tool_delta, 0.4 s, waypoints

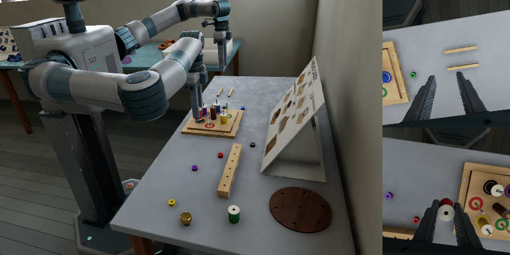R -20 454 893, -1 100 -1, 33 1 94, 29. L 118 408 1298, 0 100 -1, 33 1 94, 41. Base. Camera 583, -5 50 86, 100 10 0

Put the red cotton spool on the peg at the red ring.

R487588493498500500495 L496524512499501499500 B500500500
